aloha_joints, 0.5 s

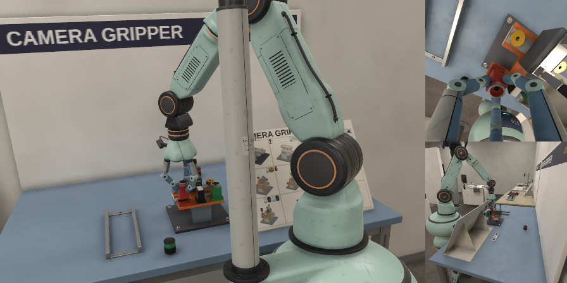R joints -36 18 118 -7 40 131, 336 244 136, 1 -1 -100, -1 -100 1, 26, tips 0 -19 145, 19 11 146, -20 11 146. Torso joints 301. Base. Camera -625 420 574, 92 -26 -30, -29 -96 -4
[-0.629, 0.310, 2.057, -0.117, 0.695, 2.293, 0.18, 0.000, -0.019, 0.145, 0.019, 0.011, 0.146, -0.020, 0.011, 0.146, 0.301, 0.000, 0.000, 0.000]

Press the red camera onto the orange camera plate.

[-0.631, 0.329, 2.059, -0.123, 0.680, 2.292, 0.08, 0.000, -0.002, 0.138, -0.008, -0.001, 0.131, 0.007, 0.001, 0.132, 0.301, 0.000, 0.000, 0.000]
